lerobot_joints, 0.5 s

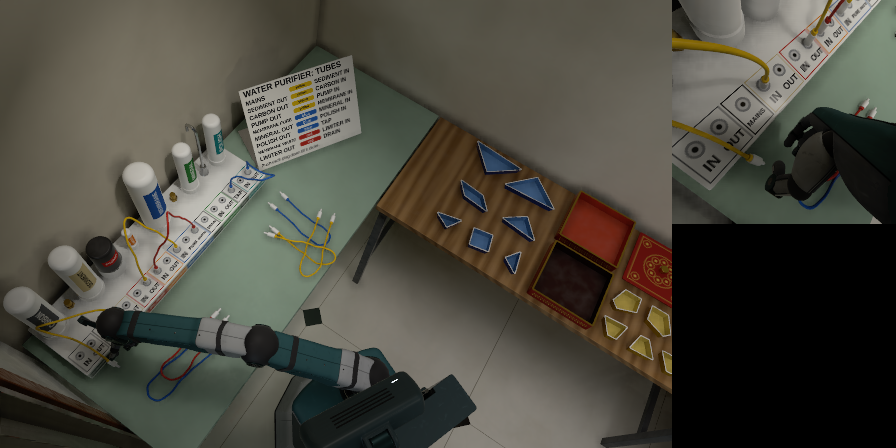R joints -48 54 45 80 115, 500 526 75, -23 56 -79, 32 -73 -61, 15, tips 17 26 107, 17 68 108, 6 43 74. Torso joints 480. Base. Camera -12 351 1580, 32 -33 -89, -56 -82 11
{"j1.pos": -48.0, "j2.pos": 54.5, "j3.pos": 44.9, "j4.pos": 79.5, "j5.pos": 114.8, "grip.pos": 16, "thumb_x.pos": 17.3, "thumb_y.pos": 25.9, "thumb_z.pos": 106.6, "index_x.pos": 17.2, "index_y.pos": 68.3, "index_z.pos": 107.7, "middle_x.pos": 6.2, "middle_y.pos": 43.4, "middle_z.pos": 74.2, "t1.pos": 480.0, "forward.pos": 0.0, "left.pos": 0.0, "turn_left.pos": 0.0}

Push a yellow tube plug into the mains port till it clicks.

{"j1.pos": -48.5, "j2.pos": 56.3, "j3.pos": 42.7, "j4.pos": 79.8, "j5.pos": 116.1, "grip.pos": 18, "thumb_x.pos": 17.3, "thumb_y.pos": 23.9, "thumb_z.pos": 106.6, "index_x.pos": 17.1, "index_y.pos": 68.6, "index_z.pos": 107.6, "middle_x.pos": 6.2, "middle_y.pos": 43.4, "middle_z.pos": 74.4, "t1.pos": 480.0, "forward.pos": 0.0, "left.pos": 0.0, "turn_left.pos": 0.0}
